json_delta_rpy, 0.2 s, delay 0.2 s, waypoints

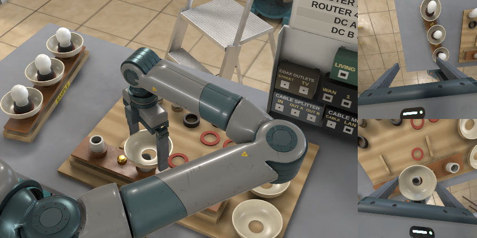R 459 -201 999, 0 -1 -100, -50 -87 0, 122. L 564 410 1205, 0 0 -100, 0 -100 0, 128. Base. Camera -264 -633 1917, 65 31 -70, 43 -90 -1

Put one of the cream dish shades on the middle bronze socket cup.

{"right": {"position": {"x": -7.9, "y": 7.3, "z": -2.0}, "rotation": {"roll": 0.1, "pitch": 0.2, "yaw": 0.7}, "grip": 0.78}, "left": {"position": {"x": 0.3, "y": -0.5, "z": 0.2}, "rotation": {"roll": 0.0, "pitch": -0.1, "yaw": 0.0}}, "base": {"forward": 0.0, "left": -0.4, "turn_left": 0.0}}
